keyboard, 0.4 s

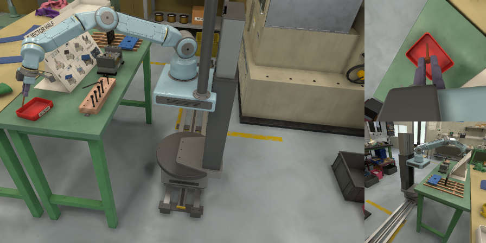R -648 669 980, -33 90 -27, -65 0 76, 10. Base. Camera 1597, 3 63 78, 100 -4 0

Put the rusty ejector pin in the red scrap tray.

> a2 f18 s4 q1 x10
